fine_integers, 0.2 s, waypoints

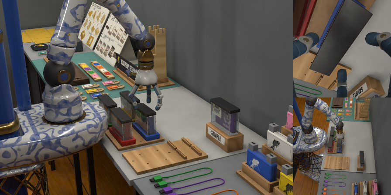R 386 -12 130, -1 0 -100, 100 0 -1, 80, tips 0 -48 147, 41 24 146, -42 24 146. Base. Camera -230 -1540 780, 35 87 -35, 92 -39 -4
38595,-1150,13014,-22153,-22142,84,7983,0,-4752,14650,4139,2384,14623,-4206,2406,14625,0,0,0

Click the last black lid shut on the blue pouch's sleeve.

38596,-1139,11918,-22146,-22144,173,8005,0,-4772,14651,4115,2431,14610,-4247,2405,14646,9,4,1
